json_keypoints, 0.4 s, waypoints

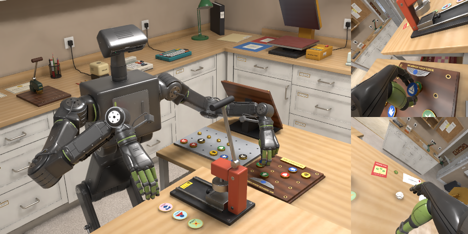R 506 -203 1114, 0 0 -100, 100 0 0, 96, tips 15 -12 123, 21 106 124, 4 106 125, -13 107 122, -28 104 102. L 374 486 886, -2 -1 -100, -84 55 1, 32, tips 14 -20 124, 24 -68 126, 6 -67 125, -10 -43 56, -22 -42 51. Base. Camera 1467 -763 1822, -75 53 -40, 59 80 -4
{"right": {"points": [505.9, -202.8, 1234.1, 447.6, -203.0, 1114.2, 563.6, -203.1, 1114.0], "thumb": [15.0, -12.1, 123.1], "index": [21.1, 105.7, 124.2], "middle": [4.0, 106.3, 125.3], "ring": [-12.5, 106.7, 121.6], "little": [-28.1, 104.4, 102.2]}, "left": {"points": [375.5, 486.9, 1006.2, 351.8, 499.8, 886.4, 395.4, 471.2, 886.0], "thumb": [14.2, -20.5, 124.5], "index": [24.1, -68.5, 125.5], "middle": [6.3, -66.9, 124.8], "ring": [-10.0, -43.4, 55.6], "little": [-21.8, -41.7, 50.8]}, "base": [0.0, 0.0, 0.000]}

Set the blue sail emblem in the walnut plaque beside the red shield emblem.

{"right": {"points": [505.6, -203.1, 1234.0, 447.5, -203.2, 1114.1, 563.5, -203.2, 1114.0], "thumb": [14.9, -12.0, 123.1]}, "left": {"points": [450.0, 483.5, 1005.1, 433.6, 493.3, 885.2, 464.6, 472.6, 885.1], "thumb": [16.4, -36.3, 121.0], "index": [22.8, -59.9, 123.6], "middle": [6.2, -61.1, 122.8], "ring": [-10.2, -43.7, 55.4], "little": [-21.3, -41.7, 50.8]}}
